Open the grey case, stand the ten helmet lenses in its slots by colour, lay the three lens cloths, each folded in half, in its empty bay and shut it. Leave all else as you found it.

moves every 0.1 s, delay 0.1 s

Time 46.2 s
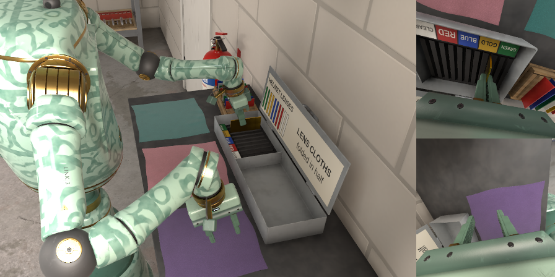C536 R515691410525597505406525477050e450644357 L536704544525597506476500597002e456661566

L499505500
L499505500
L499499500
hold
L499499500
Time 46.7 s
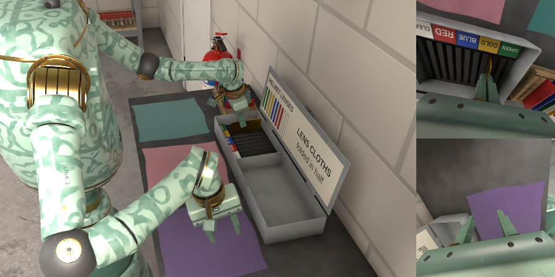C536 R515691410525597505406525477050e450644357 L536705544525597506476500597002e456661566

hold
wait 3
L500499500
L501499500500499500500
L501501500
L501503500
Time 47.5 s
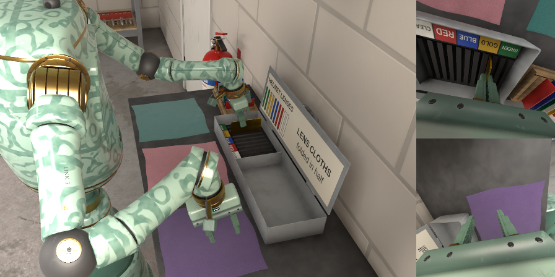C536 R515691410525597505406525477050e450644357 L537705544525597506475500597002e456661565

L500504500
L500505499
L499506499
L499506499
L500499500
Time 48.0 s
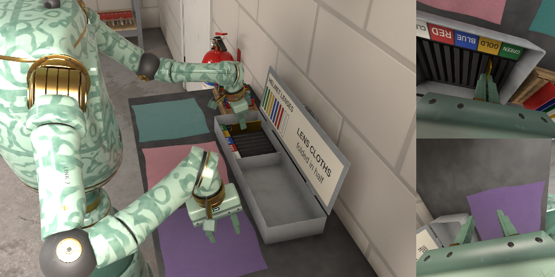C536 R515691410525597505406525477050e450643357 L537708544525597507476500597002e456661565

hold
hold
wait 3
L499499499500500500510
hold
hold
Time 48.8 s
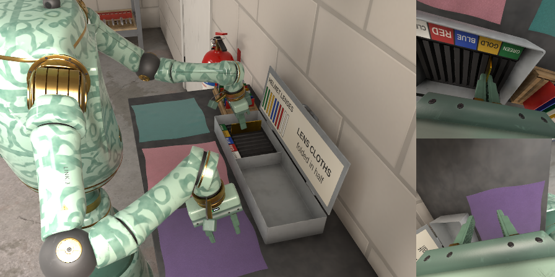C536 R515691410525597505406525477050e450644357 L537707544525597507476500597012e456661565

L500500500
hold
hold
hold
hold
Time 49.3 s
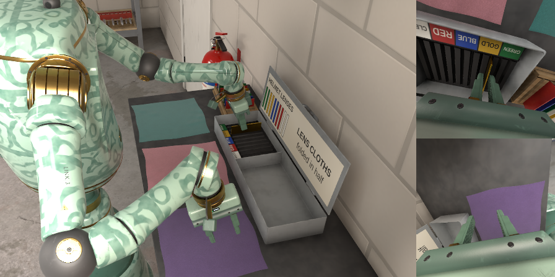C536 R515691410525597505406525477050e450644357 L537707544525597507476500597012e456661565

hold
L499495500
L499489500
L500484501
L500481501
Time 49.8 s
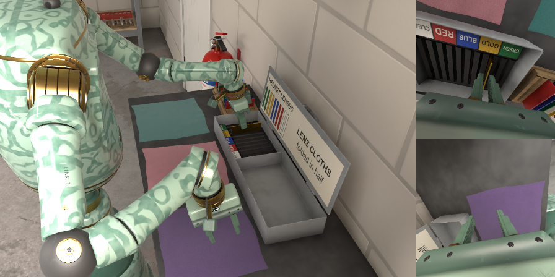C536 R515691410525597505406525477050e450644357 L537704544525597507476500597012e456661565

L499482504
L498486510
L497492526500501500500
L497497543500503500500
L496499550499503500500
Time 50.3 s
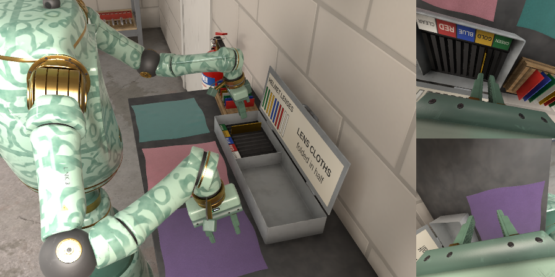C536 R515691410525597506406525477050e450644357 L536697551525597506477500597012e455659572

L496499552500503500500
L496498551500503500500
L497499548500502499500
L497502535500501499500
L497507520
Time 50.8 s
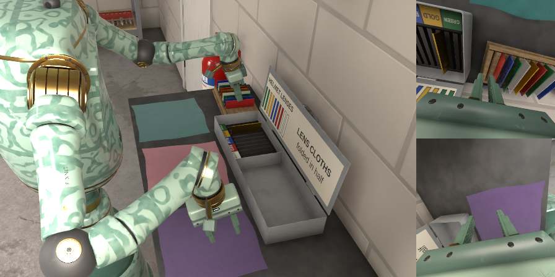C536 R515691410525597505406525477050e450644357 L534697578526596505482500598012e449656584

L498511508
L499514502
L499516500
L499516500
L500513499
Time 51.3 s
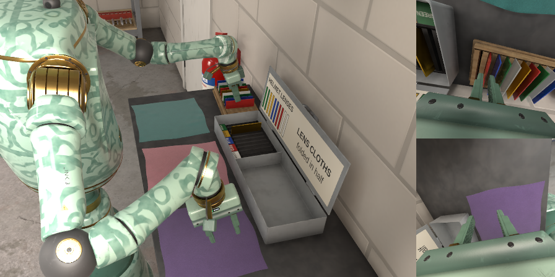C536 R515691410525597505406525477050e450644357 L534704582526596505482500598012e447658583

L500509499
L500504499
hold
hold
L499500501500500500497
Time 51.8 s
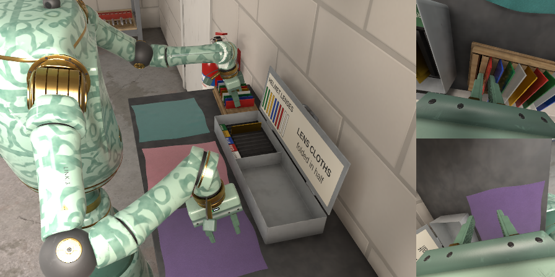C536 R515691410525597505406525477050e450643357 L534708581526596505482500598012e447658583

hold
L500499500500500500497
L500499500
L500499500500500500497
hold
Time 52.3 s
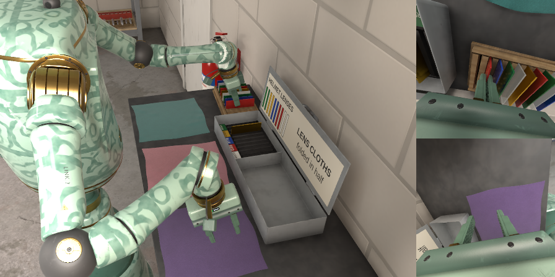C536 R515691410525597505406525477050e450644357 L534708582526596505482500598002e447658583

hold
L500500500500500500506
hold
hold
hold
L499499500
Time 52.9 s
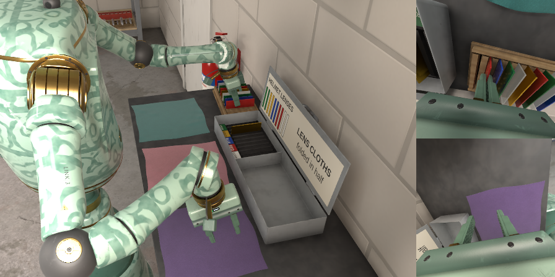C536 R515691410525597505406525477050e450644357 L534708582526596505482500598002e448658583

hold
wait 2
L500494500
L500487500
L500479500
L500475499
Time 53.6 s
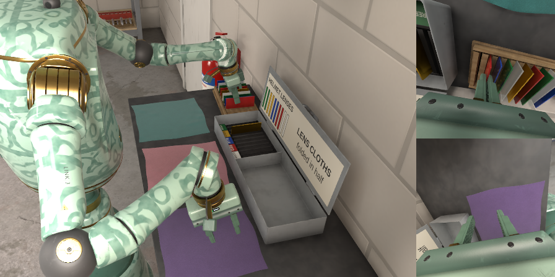C536 R515691410525597505406525477050e450644357 L534703582526596505482500598002e448657584

L501472494
L502473488500500501500
L503479479
L504486469
L505492460
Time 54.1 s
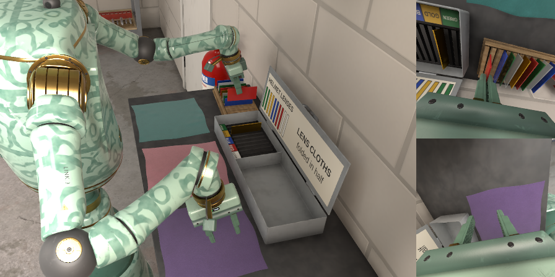C536 R515691410525597505406525477050e450644357 L535691573525597505482500598002e452655582

L506497453500499500500
L506500450500498500500
L506500449500498500500
L507500444498500500506
L506500449499499500506
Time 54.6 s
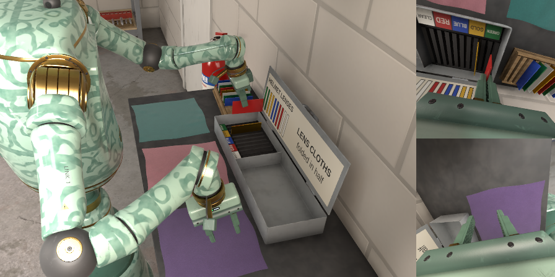C536 R515691410525597505406525477050e450643357 L539690546525597506479500598002e460656568

L506500450499498500500
L506500453
L505503464500499499500
L503509477
L502515490
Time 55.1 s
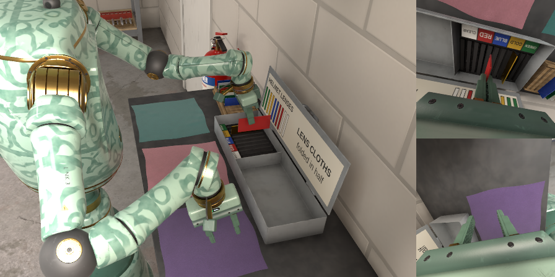C536 R515691410525597505406525477050e450643357 L542692525525597506476500597002e465655554

L501520498
L500522501500500500500
L499520501
L499512500
hold
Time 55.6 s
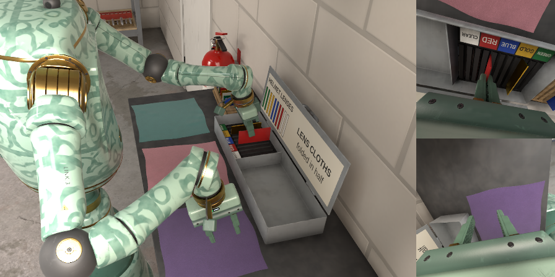C536 R515691410525597505406525477050e450644357 L542702524525597506476500597002e464657553

hold
hold
L499501500
L499503501500499500500
L500505501
L500505500
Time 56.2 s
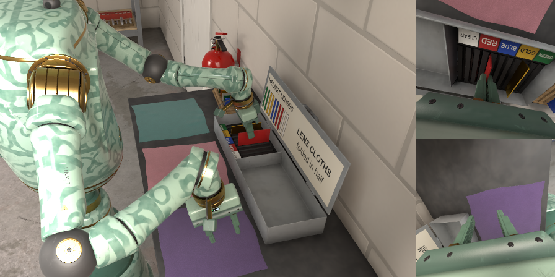C536 R515691410525597505406525477050e450644357 L542704525525597506476500597002e464657553

L500505500
L499505500
L499505500
L500505500
L500505500
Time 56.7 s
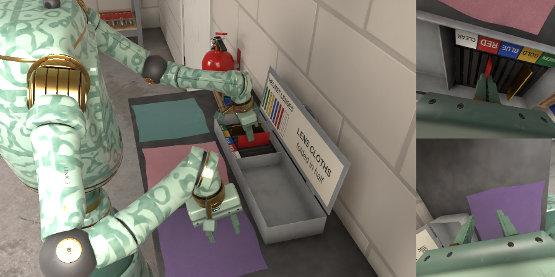C536 R515691410525597505406525477050e450644357 L542707525525597506475500597002e463658553

L500505500
L499505500
L499504500
hold
L500501501
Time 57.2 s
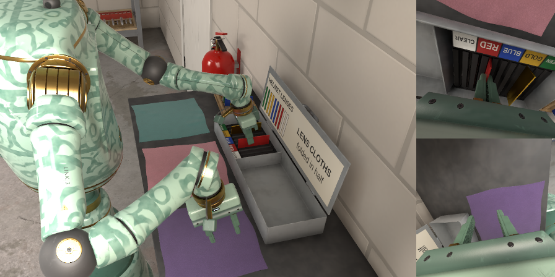C536 R515691410525597505406525477050e450644357 L542709525525597506476500597002e463658552

hold
L500499500
L500499500500500500510
hold
hold
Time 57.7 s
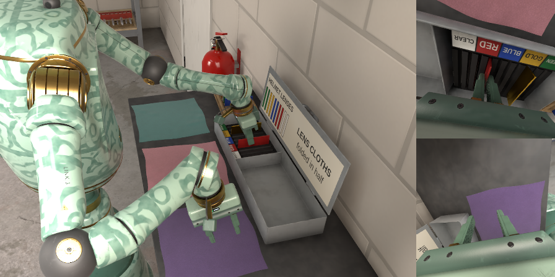C536 R515691410525597505406525477050e450644357 L542709525525597506476500597012e463658552

hold
hold
hold
L499494500
L499489500
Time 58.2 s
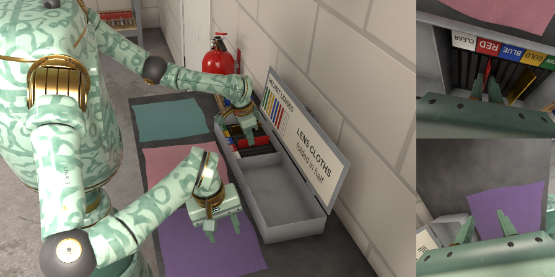C536 R515691410525597505406525477050e450644357 L542708525525597506476500597012e463658552

L500484500
L500481501
L499479504
L497479510
L495486527
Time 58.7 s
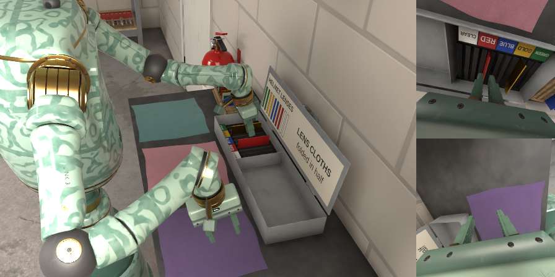C536 R515691410525597505406525477050e450644357 L541698527525597506476500597012e463657555

L494495543500501500500e490501531
L493500552500502500500
L493499553500502500500
L492499552500502500500
L492499552
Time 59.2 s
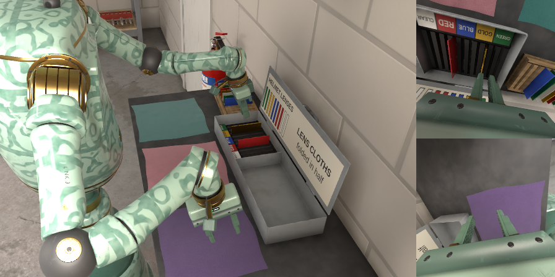C536 R515691410525597505406525477050e450644357 L538697553526597505478500598012e456657572

L492499553500502500500
L493499553
L493499552500501500500
L493500549500501500500
L494503536
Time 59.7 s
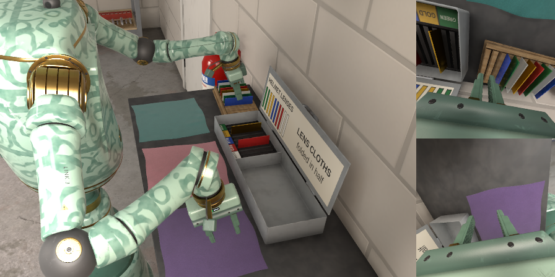C536 R515691410525597505406525477050e450644357 L534697581526597505481500598012e449655585

L495507521
L497511508501500500500
L499514502
L500516500
L500515500
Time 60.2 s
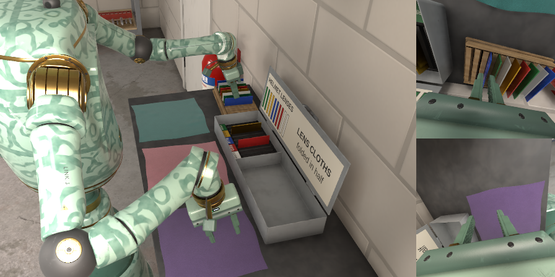C536 R515691410525597505406525477050e450643357 L533703586525597505481500598012e447656586

L500513499
L500509499
L499505500
hold
hold
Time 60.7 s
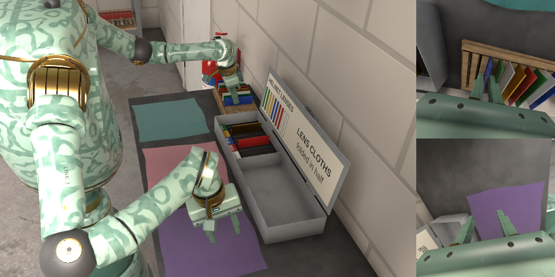C536 R515691410525597505406525477050e450643357 L533708586525597505481500598012e447657585

hold
L500499500500500500497
hold
L500500499500500500497
hold
L500500500500500500497
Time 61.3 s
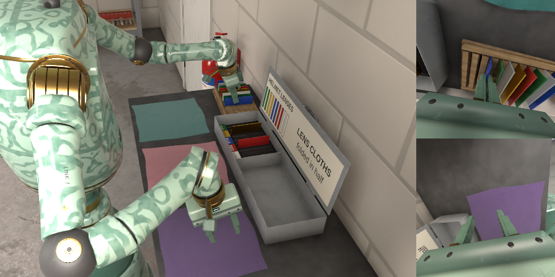C536 R515691410525597505406525477050e450643357 L533707586525597505481500598002e447657585

hold
hold
L499500500500500500506
hold
hold
hold
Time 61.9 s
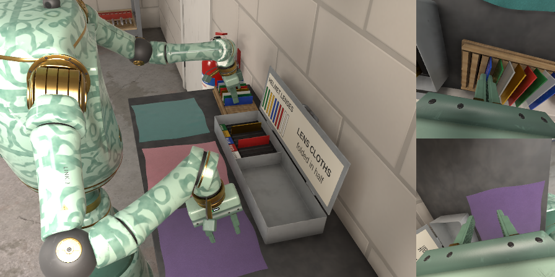C536 R515691410525597505406525477050e450643357 L533707586525597505481500598002e447657585

L500500500
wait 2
L500494500
L500487500499501500500
L500479500
L500475499
L501472494
L502472488
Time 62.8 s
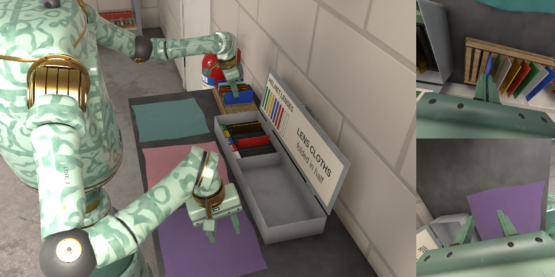C536 R515691410525597505406525477050e450643357 L533698586526597504482500598002e448654587

L503478479
L504486471
L505493463500499501500
L505498457
L505500455500498500500
